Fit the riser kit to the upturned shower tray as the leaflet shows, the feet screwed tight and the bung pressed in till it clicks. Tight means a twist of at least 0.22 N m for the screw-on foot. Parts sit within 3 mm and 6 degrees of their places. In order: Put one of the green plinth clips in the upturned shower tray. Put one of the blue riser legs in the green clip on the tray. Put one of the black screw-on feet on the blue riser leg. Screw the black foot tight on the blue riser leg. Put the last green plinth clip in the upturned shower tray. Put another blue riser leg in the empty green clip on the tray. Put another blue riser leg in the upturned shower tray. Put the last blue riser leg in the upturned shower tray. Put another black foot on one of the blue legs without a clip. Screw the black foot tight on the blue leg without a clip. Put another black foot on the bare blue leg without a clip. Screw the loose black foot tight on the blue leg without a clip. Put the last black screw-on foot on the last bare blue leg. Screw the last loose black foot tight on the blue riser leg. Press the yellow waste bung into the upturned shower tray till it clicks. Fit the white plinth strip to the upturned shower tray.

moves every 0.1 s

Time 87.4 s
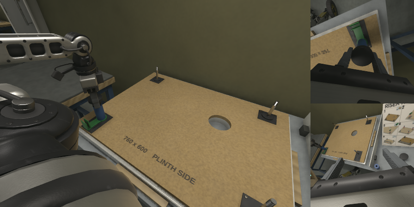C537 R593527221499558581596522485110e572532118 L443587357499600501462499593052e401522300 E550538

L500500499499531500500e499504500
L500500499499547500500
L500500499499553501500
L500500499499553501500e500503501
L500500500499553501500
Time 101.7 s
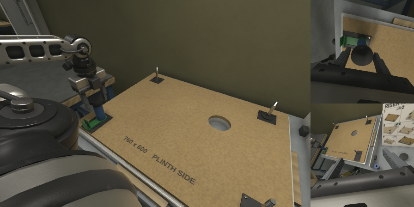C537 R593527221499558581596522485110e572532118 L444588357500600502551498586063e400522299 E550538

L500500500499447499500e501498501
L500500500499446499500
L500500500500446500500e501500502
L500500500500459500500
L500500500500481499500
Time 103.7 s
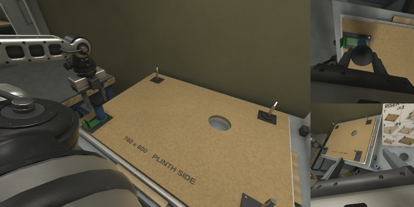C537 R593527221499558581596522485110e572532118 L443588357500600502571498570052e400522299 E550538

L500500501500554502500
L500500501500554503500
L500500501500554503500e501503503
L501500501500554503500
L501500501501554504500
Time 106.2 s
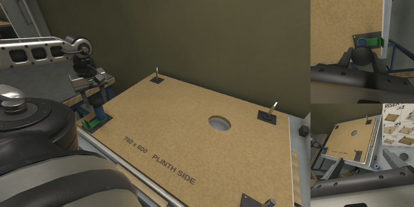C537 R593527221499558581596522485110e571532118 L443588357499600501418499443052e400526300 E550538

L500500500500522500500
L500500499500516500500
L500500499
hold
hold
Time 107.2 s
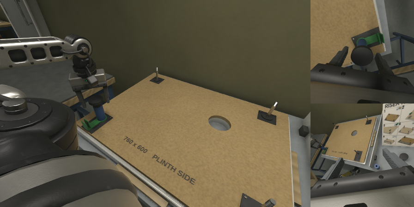C537 R593527221499558581596522485110e571532118 L443588357499600501407500464076e400525299 E550538

hold
L500490500
L500479500
L497472502500497500500
L493471504500493500500e500502500
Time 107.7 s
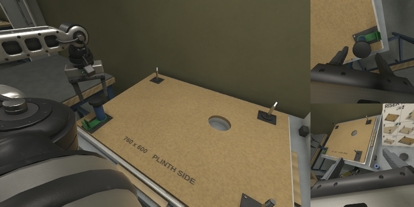C537 R593527221499558581596522485110e571532118 L442579358499600501408500462076e400525299 E550538

L488481506499487499500
L485493508499483498500
L482499509499482498500
L482500509499481498500
L482500509500481498500
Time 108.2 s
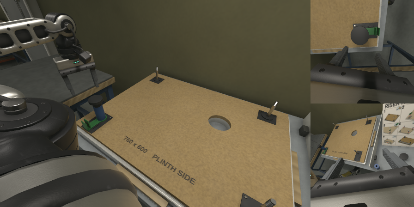C537 R593527221499558581596522485110e572532118 L433575362503600500425502434076e399524298 E550538

L482500509500481498500
L482499509499481498500
L482499510499482499500
L482499510500482499500e500503501
L482499509500481498500
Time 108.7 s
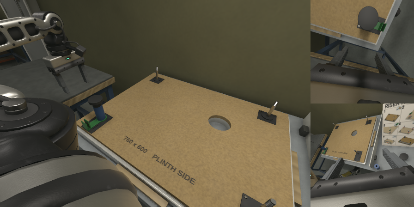C537 R593527221499558581596522485110e572532118 L423575367506600501453503412076e399524298 E550538

L482500509499481498500
L482500510499482498500
L483499510500482499500
L483499509500481499500
L482499510500481498500
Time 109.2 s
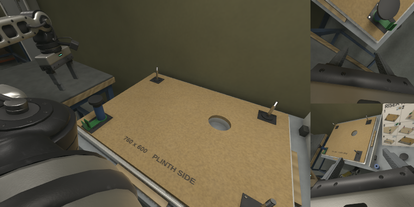C537 R593527221499558581596522485110e572532118 L413574372509600502487503401076e400524299 E550538

L482500510500481498500
L482500510499482498500
L482499509499482498500
L482499510500481499500e503503508
L482499510500481499500e503504507
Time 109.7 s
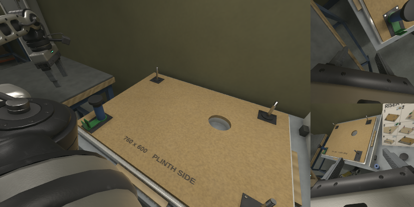C537 R593527221499558581596522485110e572532118 L403574377511599505523502403076e402524303 E550538

L482499510500482498500
L483499509499482498500
L486500507499485499500
L491500505500490500500
hold
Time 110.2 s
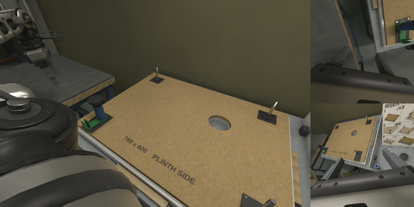C537 R593527221499558581596522485110e572532118 L396574381512599507547500412076e404525307 E550538

L499500501500499500500
hold
L500500500
hold
B500500496
B500500489
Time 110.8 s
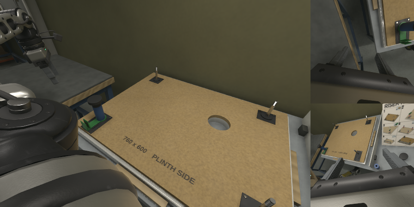C537 R593527221499558581596522485110e572532118 L396574381512599507547500412076e403525307 E550538

B500500481
B500500473
L501500501 B500500465
R500500499 B500500458
B500500451
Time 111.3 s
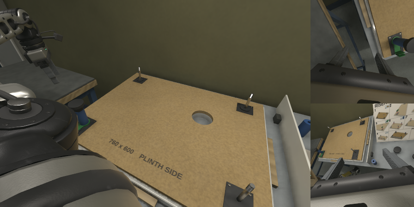C537 R593527221499558581596522485110e573532119 L396574381512599507547500412076e402525306 E550538

B500500445
L501500500 B500500439
B500500434
B500500430
B500500426
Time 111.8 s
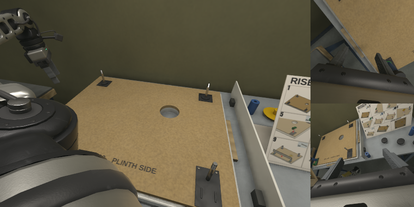C537 R593527221499558581596522485110e574532120 L397574381512599507547500412076e402525305 E550538

B500500422
B500500420
R500500499 L501500500 B500500418
B500500418
B500500418
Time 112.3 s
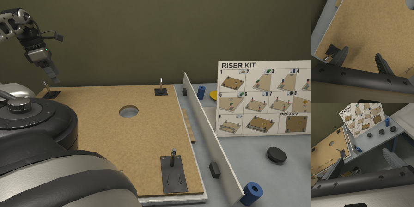C537 R593527220499558581596522485110e574532120 L397574381512599507547500412076e401525304 E550538

B500500418
B500500419
B500500422
B500500425
B500500429
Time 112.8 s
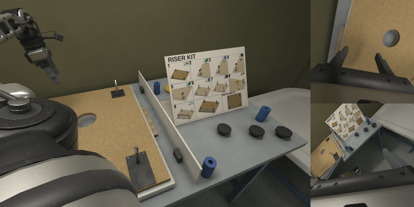C537 R593527220499558581596522485110e574532120 L397574381512599507547500412076e402525305 E550538

L499500500 B500500433
B500500438
R500500501 B500500444
B500500450
B500500457
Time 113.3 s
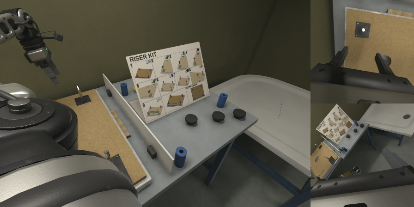C537 R593527221499558581596522485110e573532119 L397574381512599507547500412076e403525306 E550538

L499500500 B500500464
B500500472
B500500479
L499500499 B500500487
R500500501
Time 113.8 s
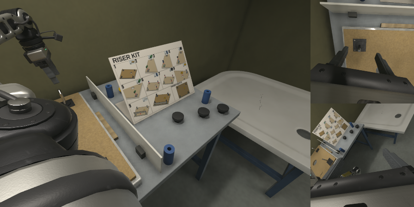C537 R593527221499558581596522485110e571532118 L396574381512599507547500412076e404525307 E550538

hold
hold
hold
hold
B504500500
B512500500
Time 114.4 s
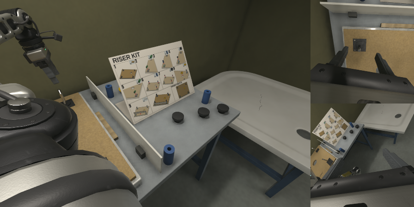C537 R593527221499558581596522485110e572532118 L396574381513599507547500412076e404525307 E550538

B522500500
B530500499
B538500499
B545500499
B552500500
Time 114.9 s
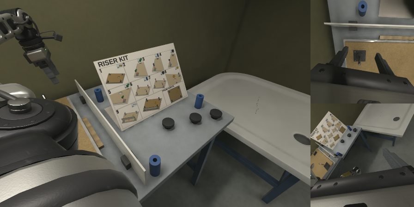C537 R593527221499558581596522485110e572532118 L396574381513599507547500412076e404525307 E550538

B557500499
B561500499
B565500499
B568500499
B569500499
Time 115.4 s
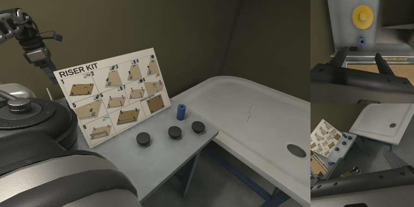C537 R593527221499558581596522485110e572532118 L396574381512599507547500412076e404525307 E550538

B569500499
B568500499
B567500499
B564500499
B560500499
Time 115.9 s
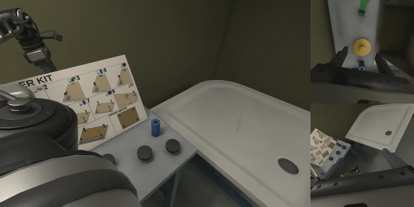C537 R593527221499558581596522485110e572532118 L396574381512599507547500412076e404525307 E550538

B554500500
B548500500
B541500499
B534500499
B526500500
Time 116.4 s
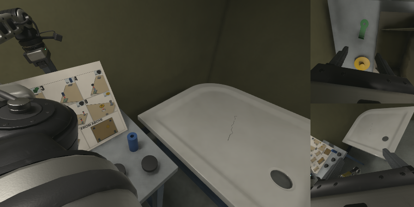C537 R593527221499558581596522485110e572532118 L396574381512599507547500412076e404525307 E550538

B518500500
B509500500
hold
hold
hold
